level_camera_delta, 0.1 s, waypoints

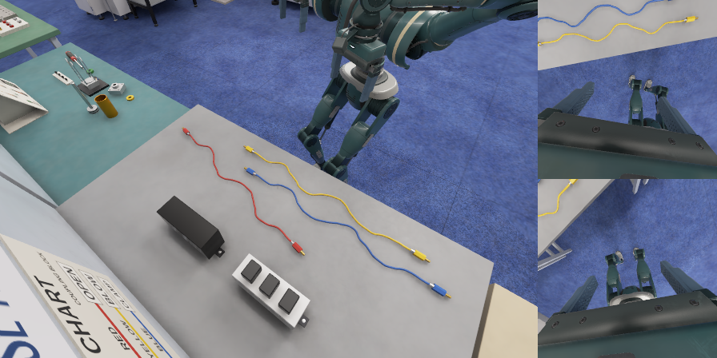R 68 378 909, 0 100 0, -50 0 87, 110. L 201 396 570, 0 100 0, -50 0 87, 110. Base. Camera 735, -2 83 56, 100 3 0

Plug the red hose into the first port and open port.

hold
